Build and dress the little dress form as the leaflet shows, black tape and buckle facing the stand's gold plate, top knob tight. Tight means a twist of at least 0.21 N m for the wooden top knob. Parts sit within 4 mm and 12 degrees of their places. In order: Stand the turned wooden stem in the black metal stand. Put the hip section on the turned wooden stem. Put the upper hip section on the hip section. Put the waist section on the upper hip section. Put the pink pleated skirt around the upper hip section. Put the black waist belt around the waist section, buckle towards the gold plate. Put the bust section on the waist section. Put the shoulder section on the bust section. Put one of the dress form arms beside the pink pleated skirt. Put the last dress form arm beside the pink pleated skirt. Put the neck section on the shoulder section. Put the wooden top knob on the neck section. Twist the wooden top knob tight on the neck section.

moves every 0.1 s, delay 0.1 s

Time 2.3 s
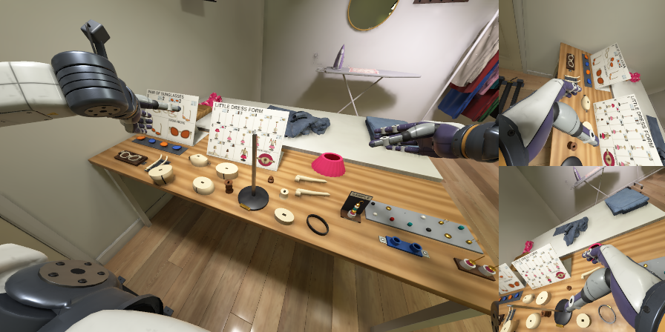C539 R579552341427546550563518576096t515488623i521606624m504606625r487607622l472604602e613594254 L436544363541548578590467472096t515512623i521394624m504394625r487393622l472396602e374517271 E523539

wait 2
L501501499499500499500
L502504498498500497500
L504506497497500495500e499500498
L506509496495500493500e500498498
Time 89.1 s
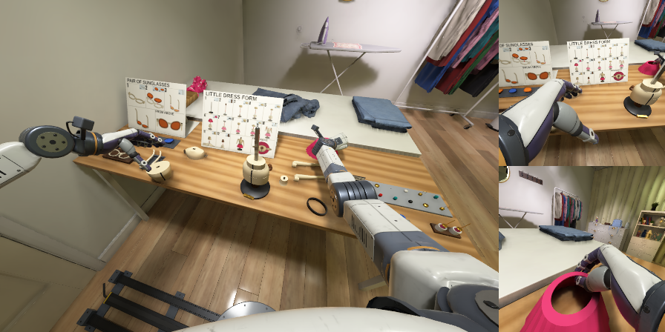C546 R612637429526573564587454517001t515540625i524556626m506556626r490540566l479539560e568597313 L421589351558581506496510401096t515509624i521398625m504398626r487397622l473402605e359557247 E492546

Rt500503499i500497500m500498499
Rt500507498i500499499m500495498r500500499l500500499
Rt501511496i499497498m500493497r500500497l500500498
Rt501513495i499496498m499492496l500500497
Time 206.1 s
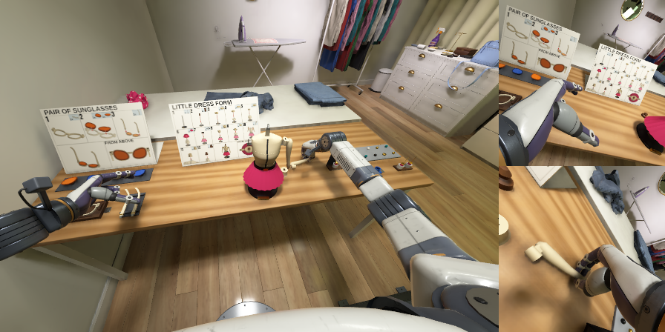C546 R574648408516598508458500591008t515535624i524558625m507558625r490542556l478541551e593597303 L411599325568558545555500417096t515512623i524394624m506394625r490460568l479462563e358548212 E492546

R498467492499499504500
R496457485498498508500
R495453478497496512500
R493453472496495515500e525490487
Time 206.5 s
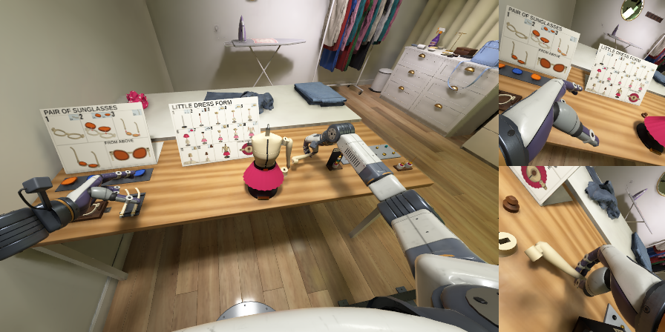C546 R572634404509599506456498590008t515535624i524558625m507558625r490542556l478541551e598595301 L411599325568558545555500417096t515512623i524394624m506394625r490460566l479461560e358548212 E492546

R492458468495494517500
R492462466494493518500
R491467466493493518500
R491469467492494518500
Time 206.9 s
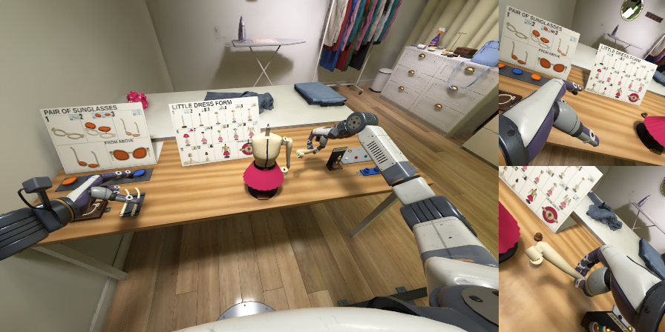C546 R568617391485599500449493586008t515535624i524558625m507558625r490542556l478542551e607592295 L411599325568558545555500417096t515512623i524394624m506394625r490460566l479461560e358548212 E492546

R490473467492494518500 L508495500500504499500t500489501i500512501m500512500
R489476468492493517500 L522485499501511499500
R488479469493494516500 L531480498501516498500t500487501i500512500m500512500
R488483472493495515500e505503492 L530483499501516498500t500488500i500510500m500512500e499498511
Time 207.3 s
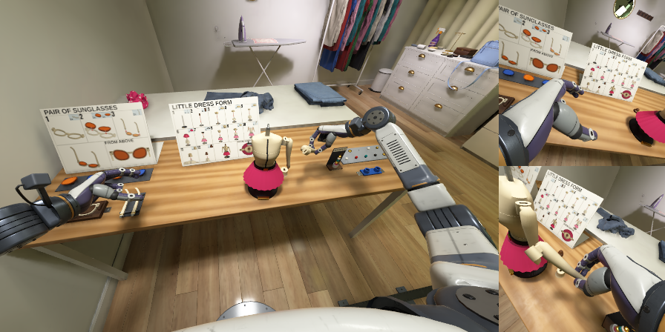C546 R563606377464592488444489582008t515535624i524558625m507558625r490542556l478542551e612592290 L416595325573557539547500412081t515501624i524406626m506405625r490460566l479461560e358548212 E492546

R489486474493495514500e505504490 L526487500501515498500t500488500i500511500m500512500e498501512
R487486475493495513500 L524490500501515498500t500489500i500511500m500512500
R485487474493495513500 L523489500501515498500t500499500i500499500m500501500
R482487472492495514500 L524489500501516498500t500491499i500503499m500504499r500500499l500500499
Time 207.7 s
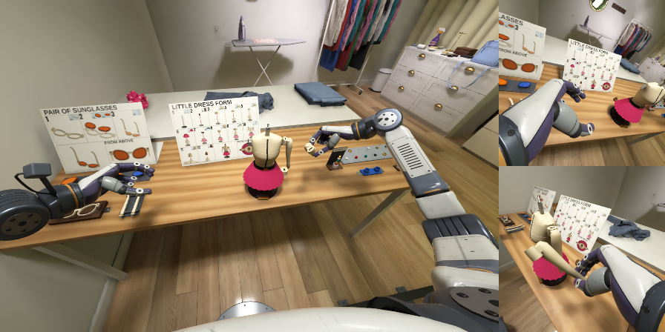C546 R557600365448582477441486580008t515535624i524558625m507558625r490542556l478542551e614593285 L427590324581554523527500404053t515488625i524419626m506420625r490460566l479461560e357548217 E492546

R477487468491494515500 L525488500500518498500t500497500i500505500m500504500r499500500l501500500
R472486465490494515500 L526489500500520497500t500496500i500505500r500500501
R467488463490493515500 L525489500500521497500t500496500i500502500m500502500r500500501
R464489464490494515500 L524489500500520497500t501484497i499507499m500507498r500500498l500500498
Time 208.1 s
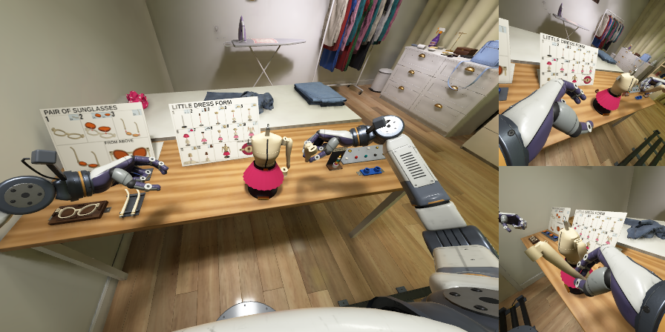C546 R547594352436567463438483577008t515535624i524558625m507558625r490542556l478542551e614598280 L437586323586551502502500400046t515484624i524423625m506423625r490460566l479461560e357560223 E492546

R460491464490494514500 L524489500500520497500t500495499i500504499m500503499r500500499l500500499
R458493465491495513500 L525489501500520497500t500505501i500499501m500499501l500500501
R456495467492495512500 L525489501500520497500i501496501r500500501l500500501
R455497468492496510500 L525489501499520498500
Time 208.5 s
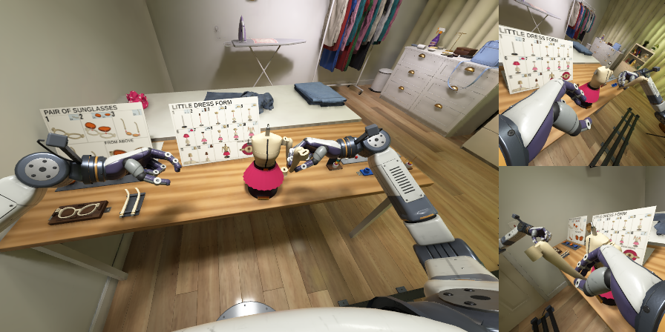C546 R530589337428548450436481574008t515535624i524558625m507558625r490542556l478542551e611605276 L447581322585548478474501403040t515479624i523425625m506425625r490460565l479461559e361575236 E492546

R453498469493496509500 L526489501499520498500t500502500
R452499470493497508500 L528488501499520498500
R451501472494497507500 L530487501498520498500
R451503473495498506500 L533486500498520498500
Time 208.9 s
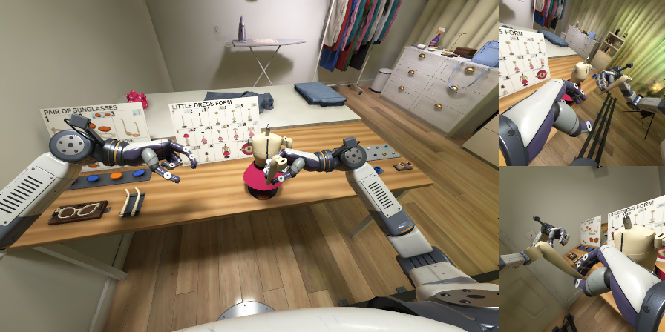C546 R511588324426534442434480573008t515535624i524558625m507558625r490542556l478541551e604613273 L458576321577545454448500415044t515483625i524423626m506424626r490460566l479461559e368585254 E492546

R453505475496498506500 L537485499498519498500
R456508477496498505500 L540485497498518498500
R465511483497499503500 L539488494499515498500
R474513488 L534493491499511499500
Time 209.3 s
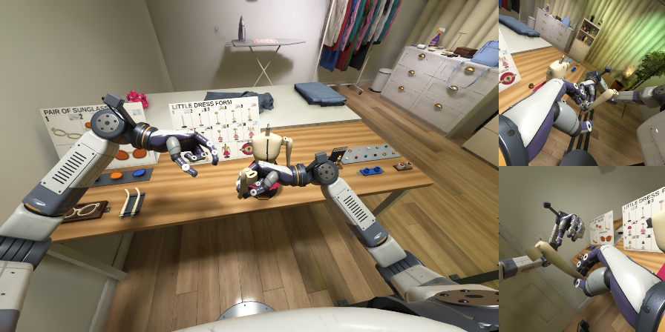C546 R492590314426525438433480572008t515535624i524558625m507558625r490542556l478542551e595620272 L472570320563541434427500431044t515483625i524423626m506424626r490460566l479461559e380587273 E492546

R487509494500500501500 L520497493500506500500
L507499497500502500500
hold
hold
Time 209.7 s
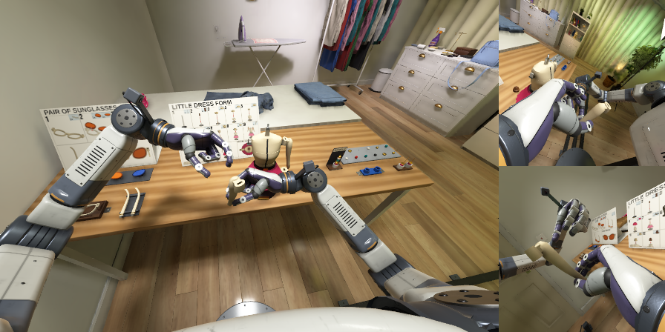C546 R488593311426523437433479572008t515534624i524558625m507558625r490542556l478542551e591623271 L479569317557541429422500437044t515483625i524423626m506424626r490460566l479461559e386588280 E492546

hold
hold
hold
L512507489500500501500
L524513479499500503500
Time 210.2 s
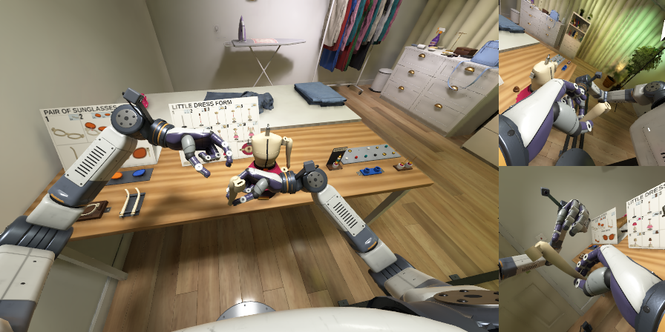C546 R488593311426524437433479572008t515534624i524558625m507558625r490542556l478541551e591623271 L479569317558541429422500437044t515483625i524423626m506424626r490460566l479461559e386588280 E492546

L526515475
L518511481
L509507489
R499500500
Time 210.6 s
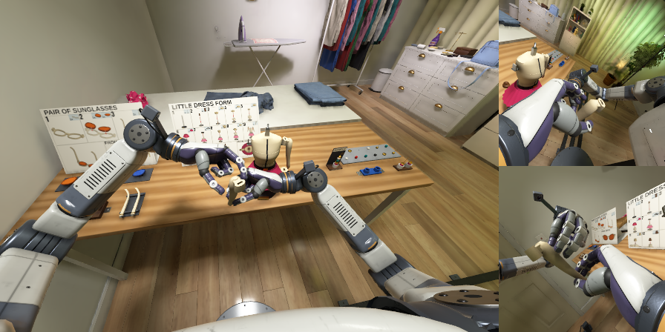C546 R488593312426524437433479572008t515534624i524558625m507558625r490542556l478542551e591623271 L488574309556541429422497437044t515483625i524423626m506424626r490460566l479461559e387591279 E492546

hold
Lt500494500i500506500m500505500
hold
Lt500495500i500506500m500506500
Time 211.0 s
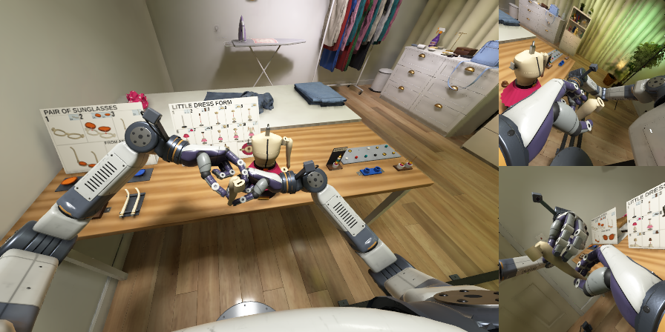C546 R488593311426524437433479572008t515534624i524558625m507558625r490542556l478541551e591623271 L489574308557541429422498437039t515480625i524427626m506427626r490460566l479461559e387592278 E492546

Lt500495500i500506500m500505500
Lt500496500i500506500m500505500
Lt500495500i500506500m500506500
Lt500495500i500506500m500506500
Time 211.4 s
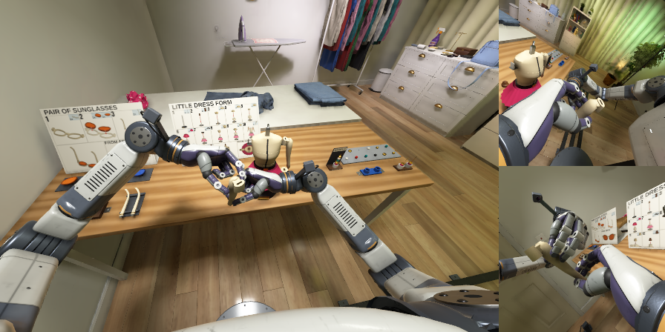C546 R488593311426524437433479572008t515534624i524558625m507558625r490542556l478542551e591623271 L489574308557541429422498437026t515475625i524434626m506433626r490460566l479461559e387592278 E492546

Lt500499500i499501500m500506500
Lt500494499i499504499m500503499
Lt501482495i498509497m500506497r500500498l500500498
Lt503472490i498514495m500511494r500500497
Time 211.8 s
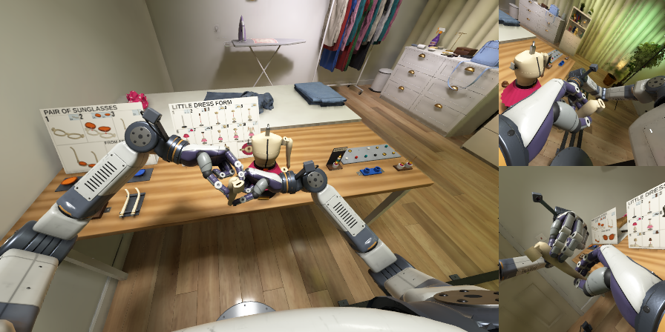C546 R488593311426524438433479572008t515534624i524558625m507558625r490542556l478542551e591623271 L489574308557541429422498437023t515474625i524436626m506437626r490460566l479461559e387592278 E492546

Lt503470489i498515495m500513494r500500497l501500497
Li498516494m499514494r500500497
Lr500500497l501499498
Lr500500497l501499498
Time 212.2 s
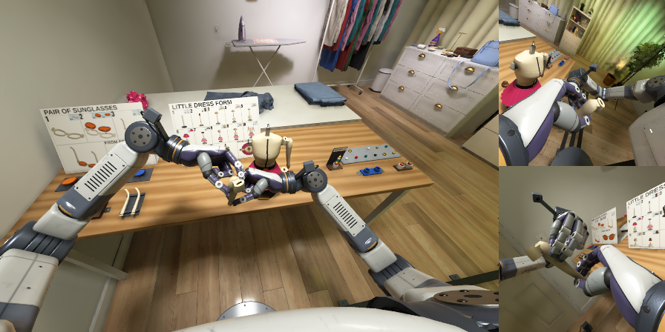C546 R488593311426524437433479572008t515534624i524558625m507558625r490542556l478541551e591623271 L489574308556541429422498437020t515472624i524437626m506437625r490460562l479461556e387592278 E492546

Lt503471489m500513494r500500497l500500498
Ll500500498
Lr500499497l500500498
Rt502514496i498491497m499494498
Rt501500500i500499500m500499500 Li497516495l500499498
Rt500498500i500502500m500502500
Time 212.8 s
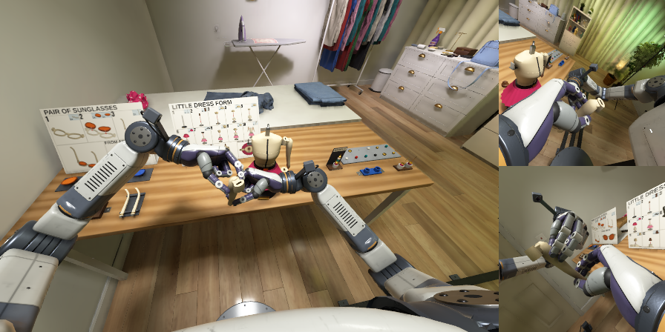C546 R488593311426524437433479572009t515534624i524558626m506559625r490542556l478541551e591623271 L489574308556542429422497437020t515472624i524437626m506438625r490459557l479460552e387591278 E492546

Rt500497500i500504500m500504500 Lr499499499
Rt500496500i500507500m500507500r500499502l500499501
Rt500496500m500505500r500497503l500499504
Rt500498500m500502500r500499506l500499503 Lr500498499l500499500
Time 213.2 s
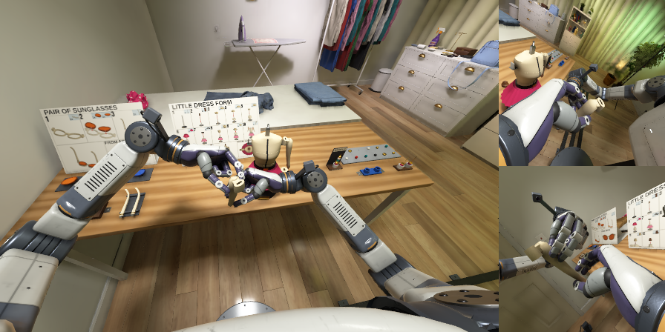C546 R488593311426524437433479572020t515529625i524564626m507564625r490542557l478541552e591623271 L489574308556541429422498437020t515472624i524437626m506438625r490458556l478459551e387591278 E492546

Ri499500500r500499504l501499505
R504498504r500500503
R512496510r500500502l501499504
R522493518r500500502l500500502
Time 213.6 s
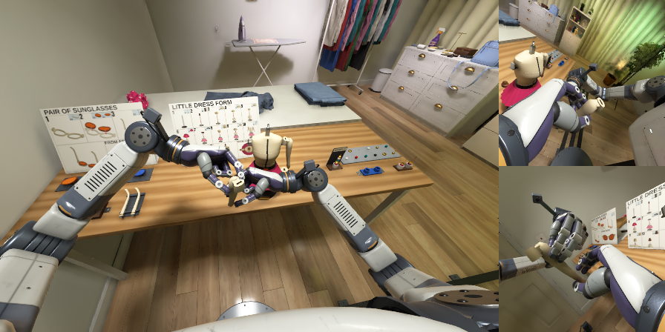C546 R489592312426524438433479572022t515528625i523565626m507565625r490540563l479539557e591623271 L489574308557541429422498437020t515472624i524437626m506438625r490457556l478458551e387592278 E492546

R530491524r500500502l500500502
R537490526500503499500r500500502
R545489523500507497500r500500502
R551492517500511495500
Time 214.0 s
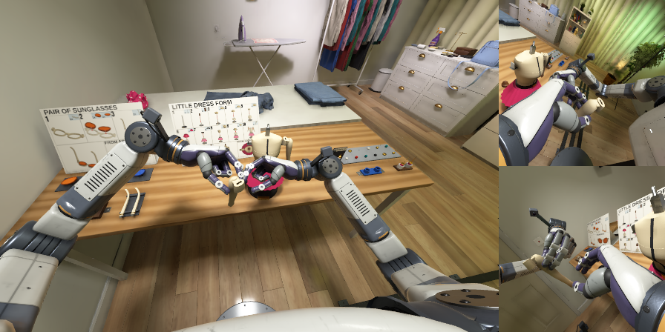C546 R501589322424524440435480573022t515528625i523565626m507565625r490540565l479539560e596619273 L489574308557541429422498437020t515472624i524437626m506438625r490457556l478458551e387592278 E492546

R553496513501515494500
R549501510501517494500 L501500511500496500500
R545503508500518493500 L501501531500489500500e500494504
R541503507499518493500 L498504545500483500500
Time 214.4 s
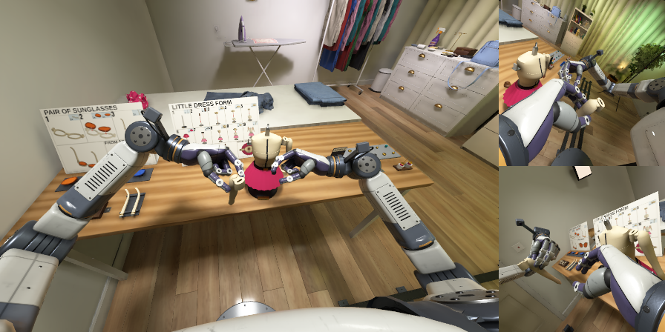C546 R521588328415532457451484586022t515528625i523565626m507565625r490540566l479539560e609612264 L489574311559541431425498434020t515472624i524437626m506438625r490457556l478458551e387592278 E492546

R537502507499518493500 L494509548500481500500
R535502506499518493500 L490512544500480500500
R534502506499518493500 L488513540500479499500
R534502506498518493500 L487513536500479499500
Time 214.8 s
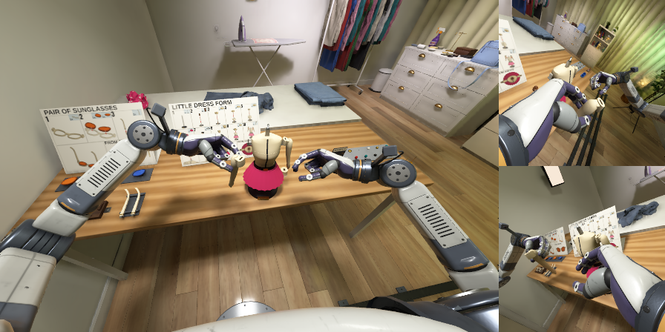C546 R537589331411540479473489596022t515528625i523565626m507565625r490540566l479539560e620605251 L487578331575541449445497417020t515472624i524437626m506438625r490457556l478458551e386590278 E492546

R534501507498519493500 L488512536500479500500
R536501507497519493500 L492510535500480500500
R538501508497519493500 L497509536500480500500
R541502508496518494500 L504507536500480500500
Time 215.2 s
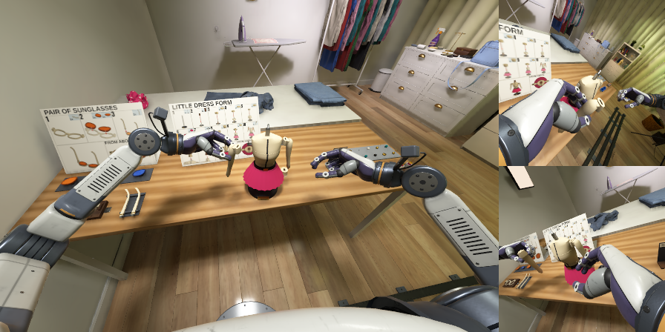C546 R551590335413548502499494600022t515528625i523565626m507565625r490540566l479539560e624599240 L483583346587540472470498405020t515472624i524437626m506438625r490457556l478458551e384591276 E492546

R545502509496518494500 L511505538501480500500
R547505510495517495500 L517505535501483499500e514498516
R544509510496514496500 L518508528500487499500
R533510507497510497500 L515507518500492500500
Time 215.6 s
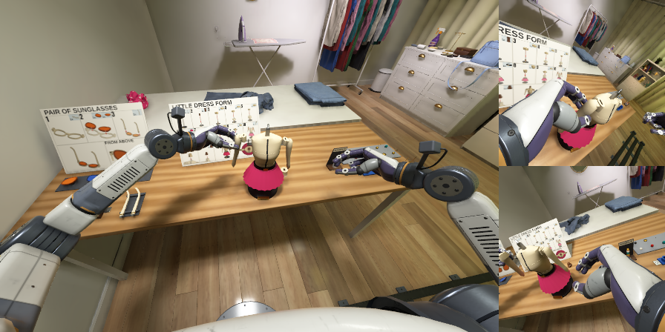C546 R570592340419555519523499597022t515528625i523565626m507565625r490540566l479539560e625597233 L488585362592540494495498400020t515472624i524437626m506438625r490457556l478458551e388590280 E492546

R517506503 L508505508
R504502501500502499500
hold
R499500500
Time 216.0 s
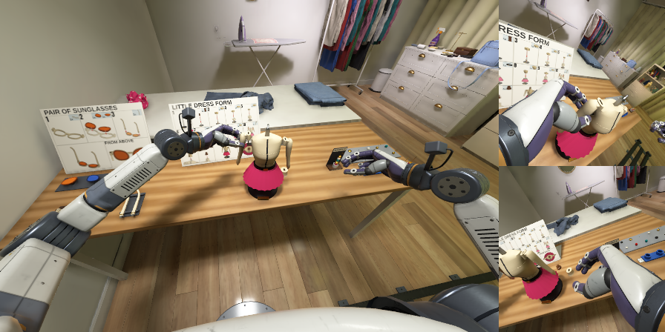C546 R576594341422557524529500596022t515528625i523565626m507565625r490540566l479539560e624597231 L491587365592540499500498400020t515472624i524437626m506438625r490457556l478458551e392591283 E492546

hold
hold
hold
L499501500
L499502500501500501500
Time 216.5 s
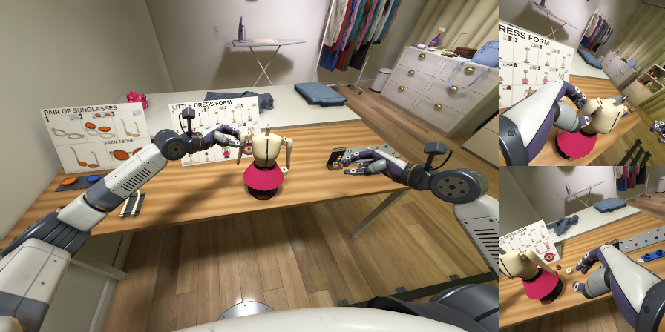C546 R576594341422558524529500596022t515528625i523565626m507565625r490540566l479539560e624597231 L491587365592540499500498400020t515472624i524437626m506438625r490457556l478458551e391591283 E492546

L499503501
L500503500500500501500
L500505500
L500506500
